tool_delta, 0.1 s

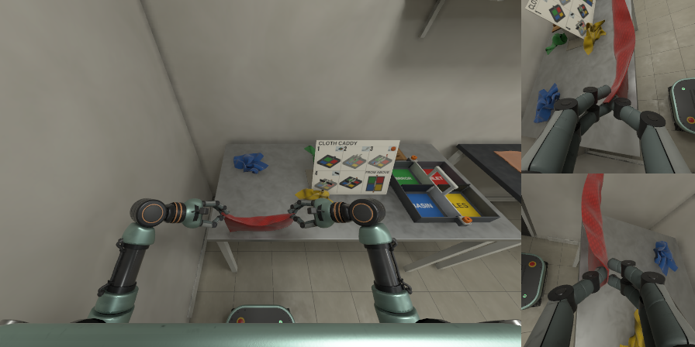R 121 561 302, -67 67 33, 0 -44 90, 0, tips 0 -9 147, 12 8 149, -12 6 147. L -135 562 301, 67 67 33, 1 44 -90, 0, tips 0 5 146, 12 -5 148, -12 -1 147. Base. Head 0 49. Camera 1610, 0 75 66, 100 0 0

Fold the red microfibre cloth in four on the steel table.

R519499479510500508500t500522489i500482492m500486493 L519500480490500491500t500481490i500517492m500512494 B500500500
